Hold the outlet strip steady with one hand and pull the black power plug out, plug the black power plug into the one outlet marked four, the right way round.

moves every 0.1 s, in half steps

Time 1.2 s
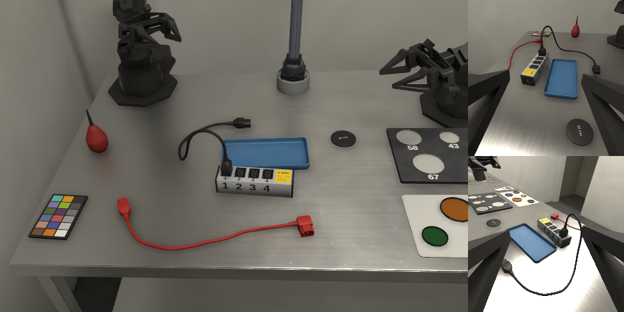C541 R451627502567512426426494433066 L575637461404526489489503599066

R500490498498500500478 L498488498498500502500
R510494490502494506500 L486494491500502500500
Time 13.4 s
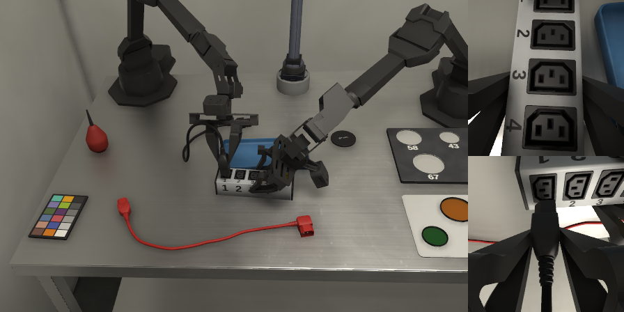C541 R483670435497585448597489477021 L501689435441580509515500599050

R506462498498498496500
R508458496480498497500
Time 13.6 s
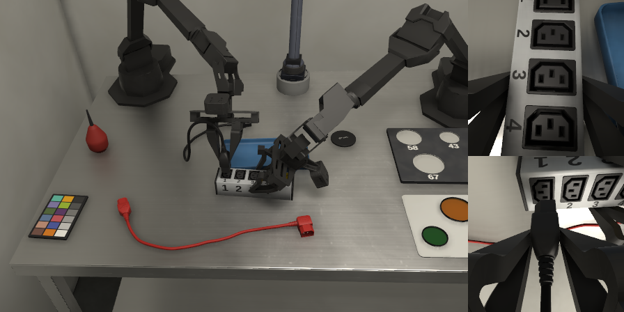C541 R483670436498587451597490477021 L501689435441580509515500599050

R506470490488500496500
R504474490506500496500
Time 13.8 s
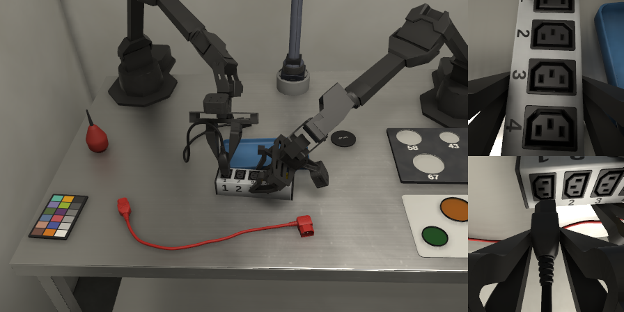C541 R483670435497585448597489477021 L501689435441580509515500599050

R508464494498498496500
R510460494480498497500
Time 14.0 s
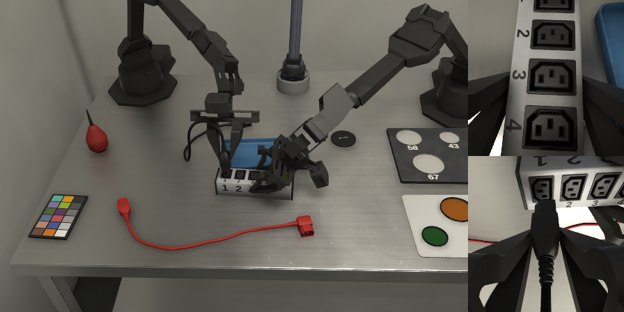C541 R483669436497587451597490477021 L501689435441580509515500599050

R506470490490500496500
R502476490508500494500
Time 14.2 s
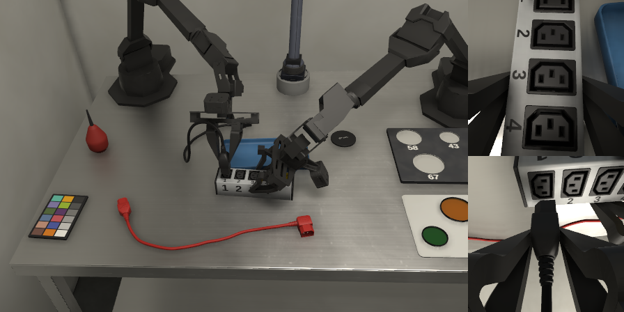C541 R483670435497585447597489477021 L501689435441580509515500599050

R504466494508498494500
R504462492494500492500
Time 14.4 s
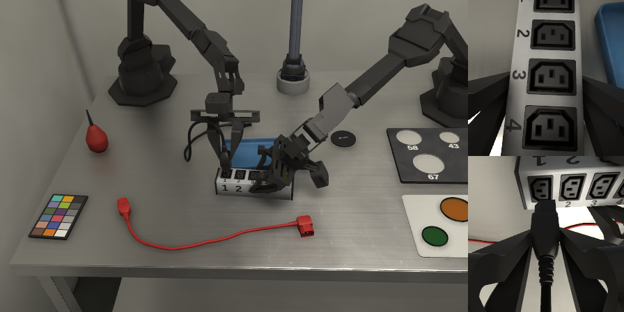C541 R484669436498588452597490477021 L501689435441580509515500599050

R508464496486500495500
hold
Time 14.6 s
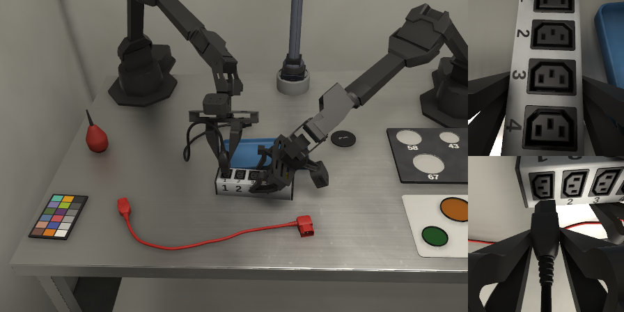C541 R483669435498587451597489476021 L501689435441580509515500599050

R510462502488496496500
R508460500
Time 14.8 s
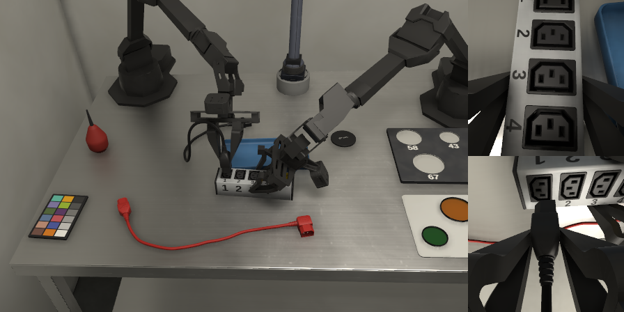C541 R484670435498586449597489477021 L501689435441580509515500599050

hold
L532578511503506482500
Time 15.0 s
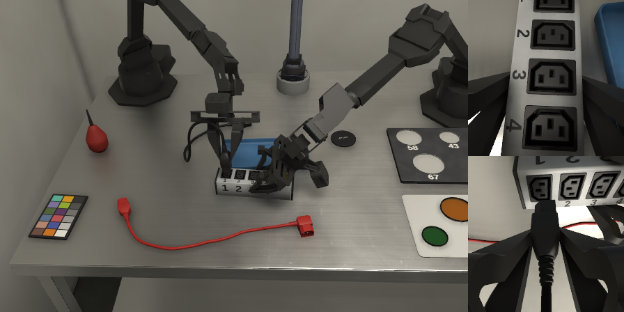C541 R484670435498586449597489478021 L501689435441580509515500599050

R508460498 L516542505502504490500
R510462500 L500506500500502498516
L498498498498500500500
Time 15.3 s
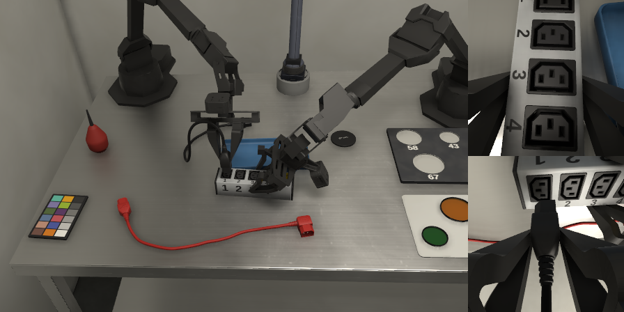C541 R484670435498586449597489478021 L501689435441580510515499599052

L496492498
hold
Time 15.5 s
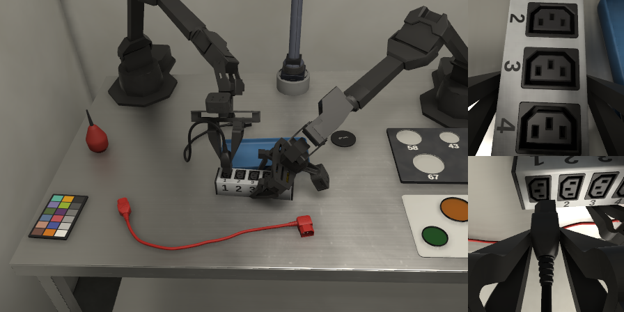C541 R484670436498586449597489478021 L502692435442581510516499599066

R510464498494498496500 L494468496498500506500
R530470491496500496500 L512452488498498510500
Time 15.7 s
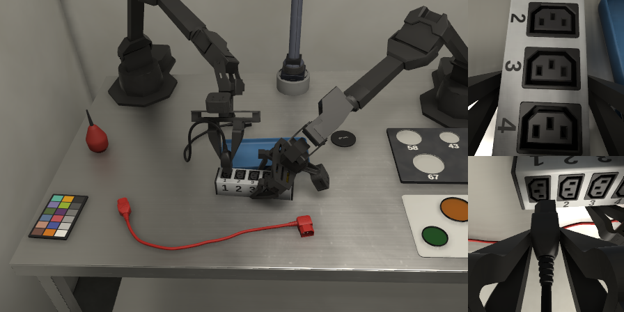C541 R484670436498586449597489478021 L502692435442581510515499599066

R555476482500502498500 L535436481498496514500
R587482471502502500500 L565428470499496516500
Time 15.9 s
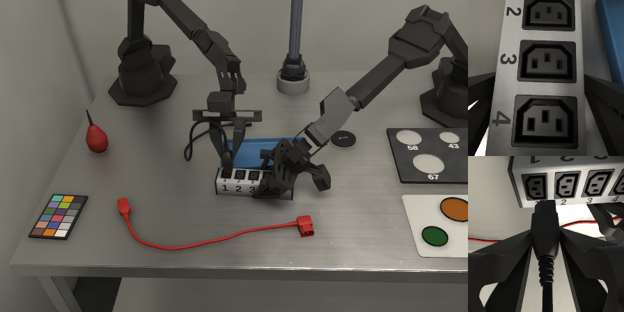C541 R486669435498586449597489477021 L504692436442581511516498599066

R607488468504502502500 L581426463501494518500
R607484472502502502500 L577436467503496516500
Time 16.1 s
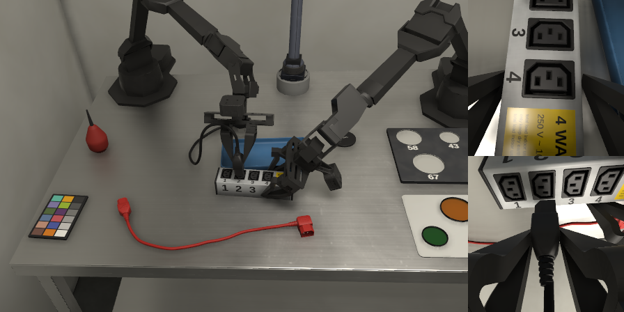C541 R493670433496587452597491475021 L510689434440579511516498599066

R597480481500502500500 L561446478502496512500
R572476495 L534452489
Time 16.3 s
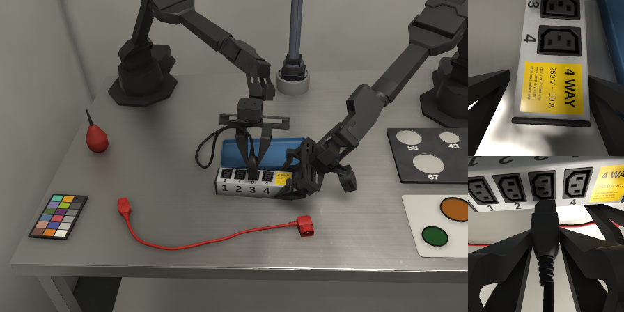C541 R501671431494588453596493475021 L517688431438578512514496599066

R548472506494498496500 L512454498498500508460
R528470507 L500456498496500508460
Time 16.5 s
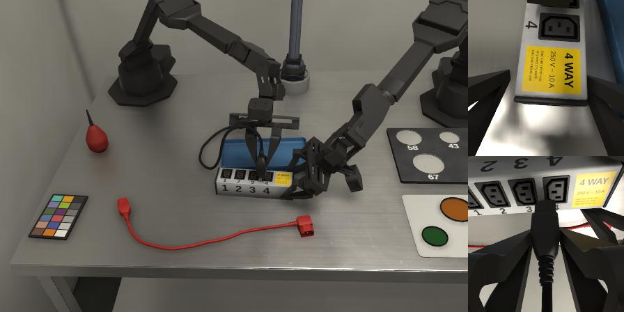C541 R505671432494588454597494475021 L519688432438577513514495599060

L496458494496500508460
R510470498494500494500 L496458492496500508460
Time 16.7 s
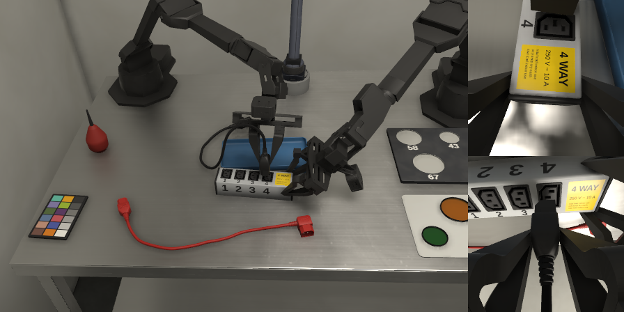C541 R506671433494588453597493475021 L519688432438577513515495599050

L496458492496500508490
L494458492496498506490
L494458490496498506490
hold
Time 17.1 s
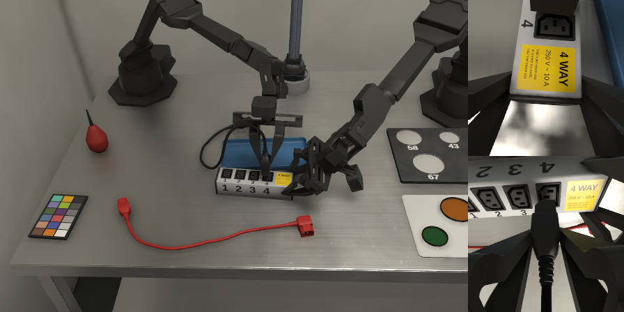C541 R506671433494588453597493475021 L519688432438577513515495599050

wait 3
R502482496502500498500
R498494496508502500500
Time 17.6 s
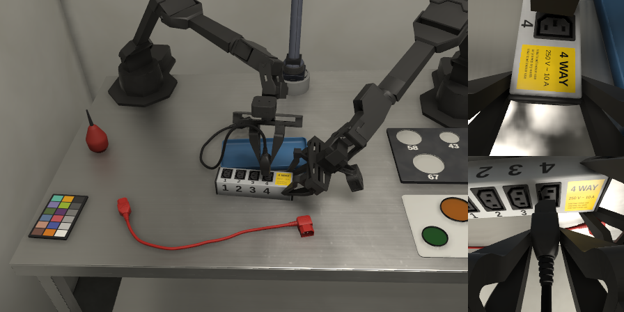C541 R506671433494588453597493475021 L519688432438577513515495599050

R498500494
R498502490
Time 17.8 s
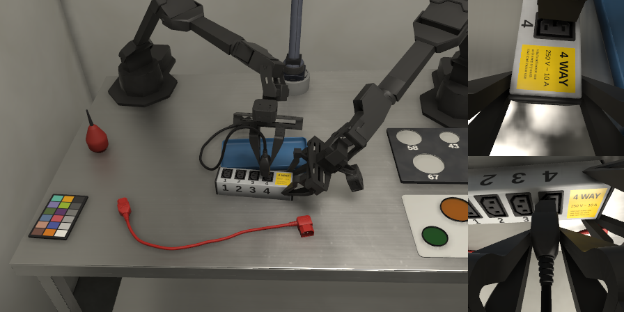C541 R506673434493590457597495475021 L519688432438577513515495599050

R502494486
R503488486
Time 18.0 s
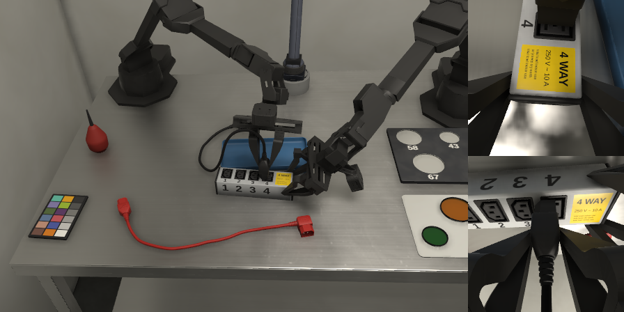C541 R506675433493590458597496474021 L519688432438577514515495599050

R504486488
R504490490
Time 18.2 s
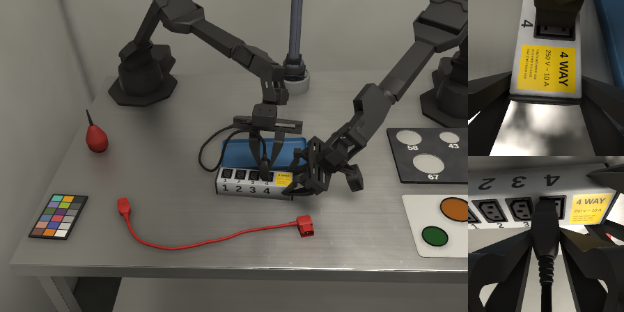C541 R506675433493590458597496474021 L519688432438577513515495599050

R504496490
R506502490
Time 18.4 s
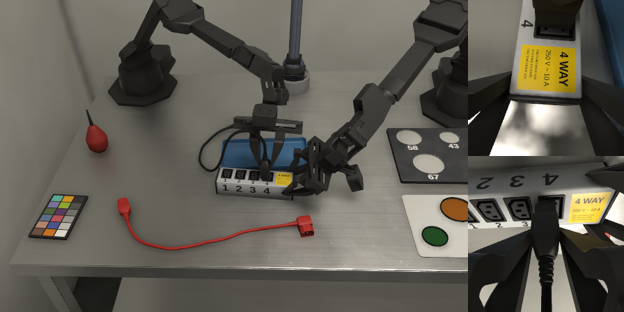C541 R506675433494590457597495475021 L519688432438577513515495599050

R506506492498502496500
R506510492500502496500
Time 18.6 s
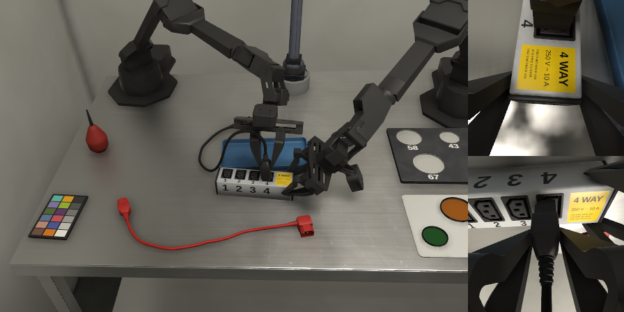C541 R507675433494590457597494475021 L519688432438577513515495599050

hold
hold
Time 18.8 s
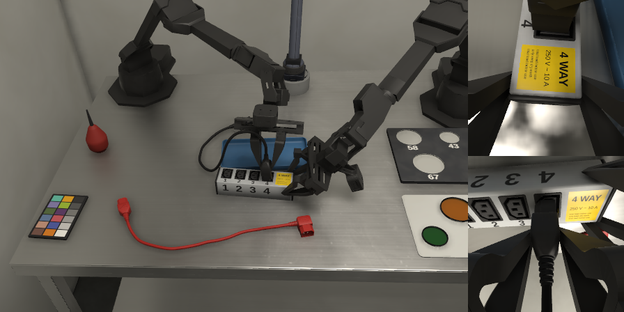C541 R507675432494590456596494475021 L519688432438577513515495599050

hold
R502510496
R502506496
R500484492498502498500
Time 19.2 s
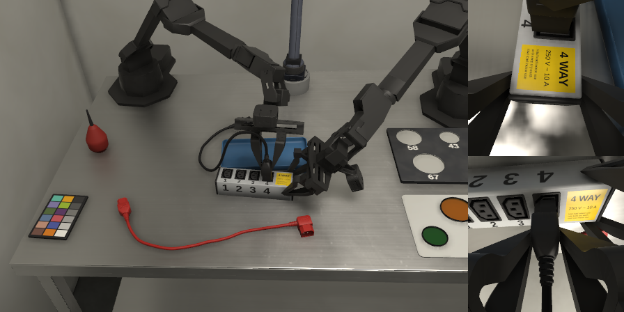C541 R507675432495590456596493474021 L519688432438577513515495599050

R498460490496502498500
R502454490488500498500
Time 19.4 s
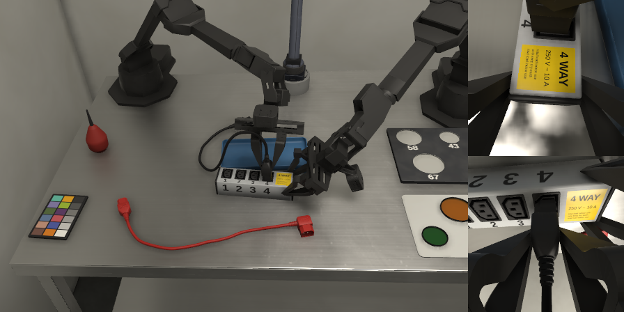C541 R507675432494590457596494474021 L519688432438577513515495599050

R508452492480498499500
R514456494478498497500
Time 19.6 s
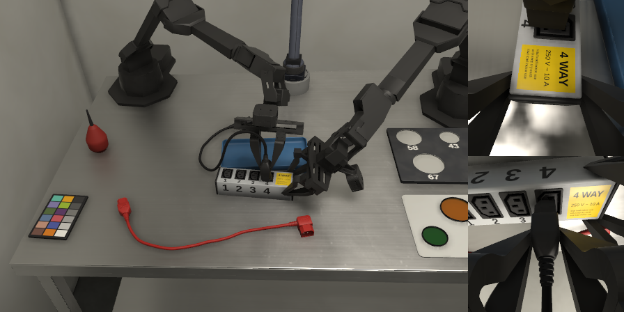C541 R506675431493589455596495474021 L519688432438577513515495599050

R516456503
R516456505
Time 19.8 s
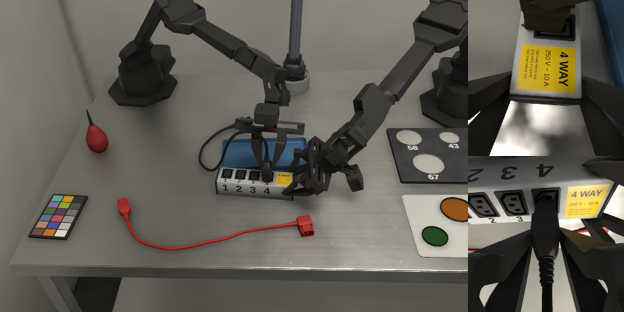C541 R507675431492587451596494474021 L519688432438577513515495599050

hold
hold
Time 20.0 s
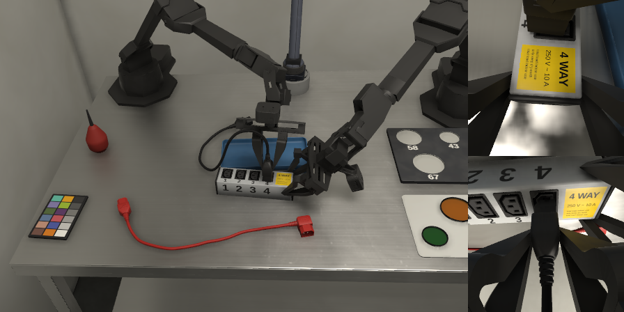C541 R507675432492587451597494475021 L519688432438577513515495599050

R510448502494498494500
R508442500496498494500
R502446494502498494500
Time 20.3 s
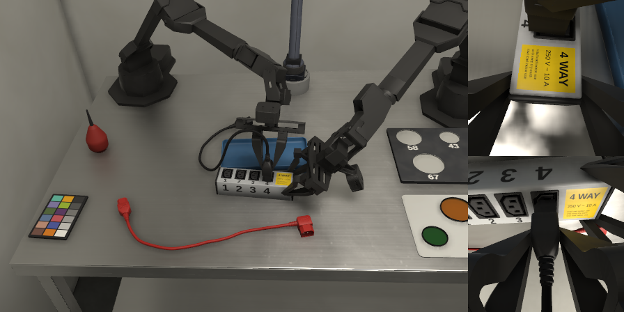C541 R507675432492587452597495475021 L519688432438577513515495599050

R496450488506500494500
R502450488502500492500
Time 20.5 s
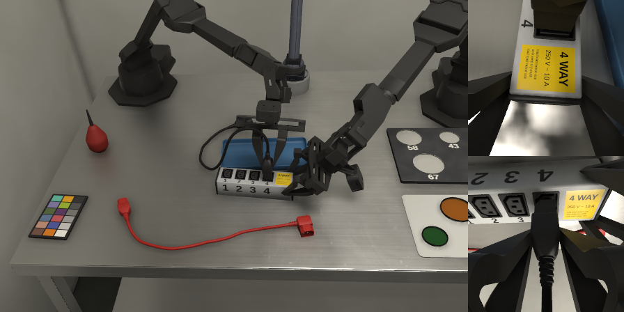C541 R507673433493588454597495476021 L519688432438577513515495599050

R506456494498500492500
R512462498
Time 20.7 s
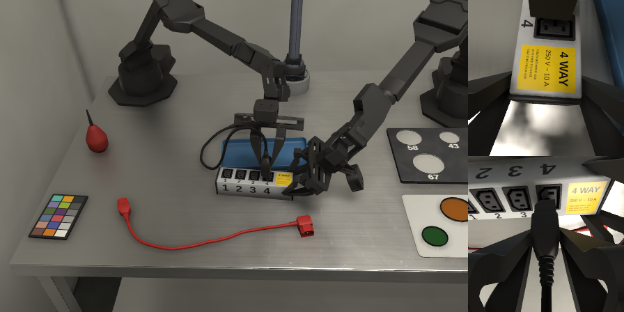C541 R507672432493589455597495475021 L519688432438577513515495599050

hold
hold
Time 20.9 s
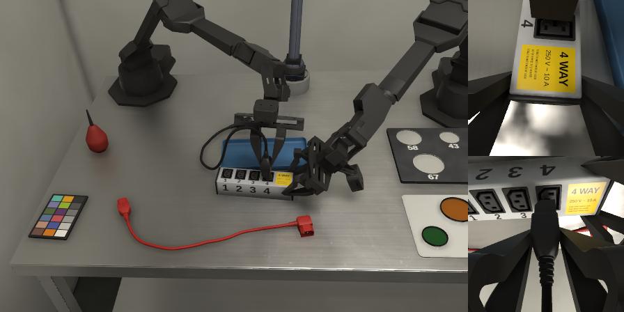C541 R507672432493589456597495475021 L519688432438577513515495599050

R518466503494496492500
R520470505494494492500
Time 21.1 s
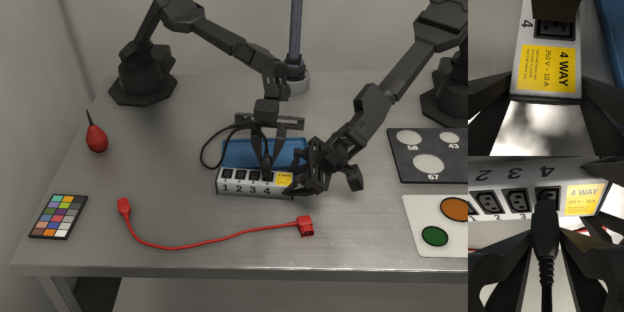C541 R507672433494589456597495475021 L519688432438577513515495599050

R518478505
R512486504496496494500
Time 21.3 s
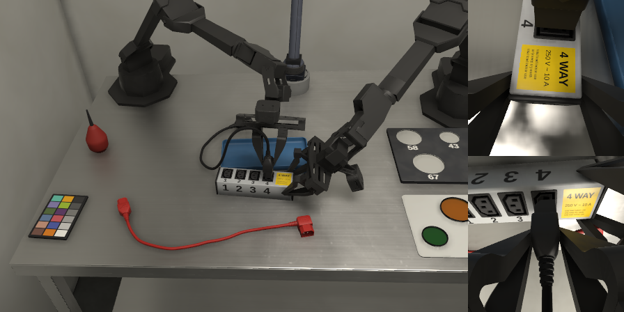C541 R508673433495589455597494476021 L519688432438577514515495599050

R508482502496498496500
R506480498
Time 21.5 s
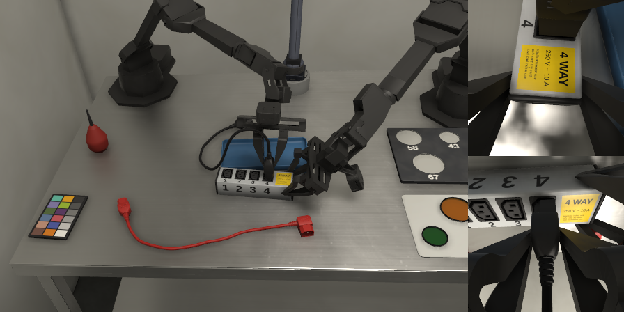C541 R508674433495589456597494477021 L519688432438577514515495599050

R506480498
R506484498
R506488498
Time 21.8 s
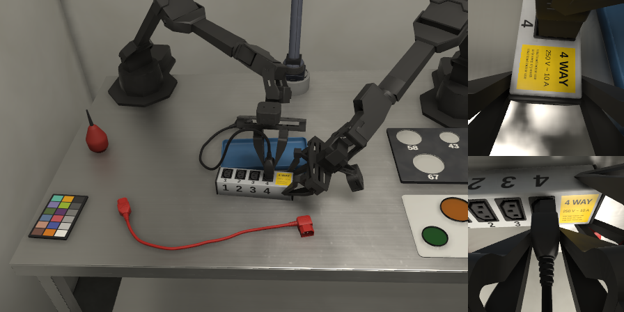C541 R509674433496589455597493477021 L519688432438577514515495599050

R506496498498500496500
R500502494
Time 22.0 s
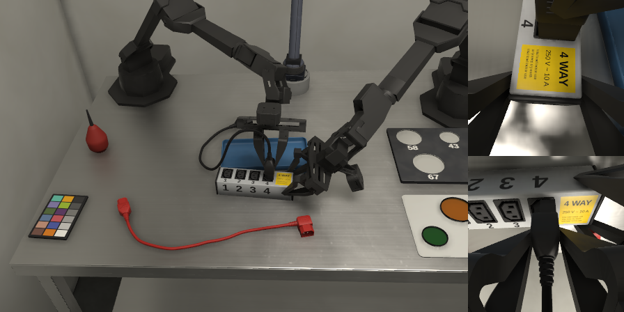C541 R509675433496589455597493477021 L519688432438577514515495599050

R494506490500502498500
R492506488500504498500
R490506490
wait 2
R492472486498502496500
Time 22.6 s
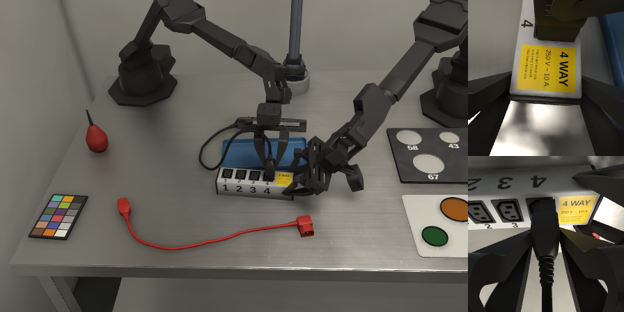C541 R509675433497589455597492477021 L519688432438577513515495599050

R491446482494502496500
R483444477
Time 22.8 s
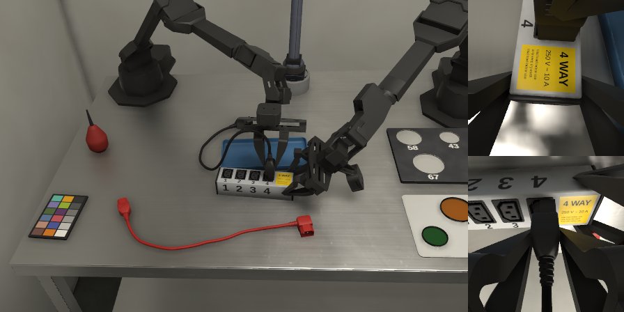C541 R509675433496589456597493477021 L519688432438577513515495599050

R481448473494504498500
R493452482494502496500
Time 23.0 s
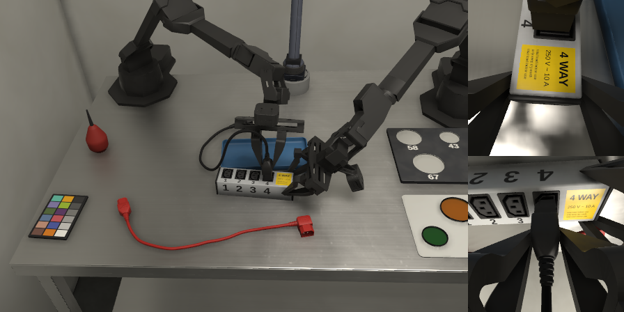C541 R507674432495590456597494476021 L519688432438577513515495599050

R508452494492500494500
R516456499
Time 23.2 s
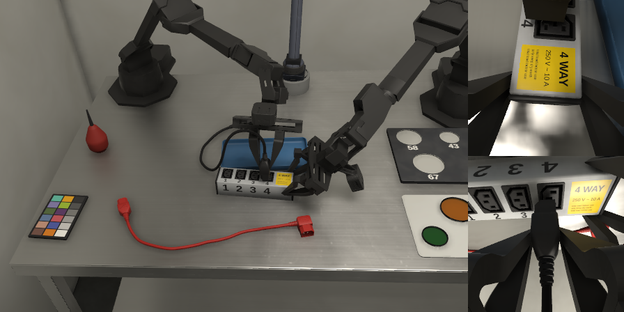C541 R506673431494590456597494475021 L519688432438577513515495599050

hold
hold
